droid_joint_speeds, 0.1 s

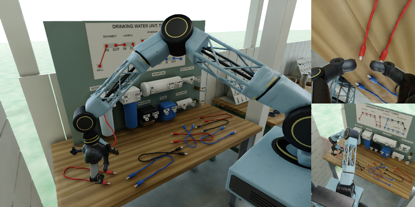R joints -11 59 42 91 -45 56 114, 609 437 56, -8 -9 -99, 73 -68 0, 26, tips 0 -25 158, 30 124 157, 0 24 160, -30 125 157. Torso joints 535. Base. Camera 8 627 636, 71 -58 -39, -64 -76 -3

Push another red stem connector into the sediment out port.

[0.01, -0.01, 0.00, 0.00, 0.00, 0.00, -0.01, 0.83, 0.000, 0.000, 0.000, 0.000, 0.000, 0.000, 0.000, 0.000, 0.000, 0.000, 0.000, 0.000, 0.000, 0.000, 0.000, 0.00]
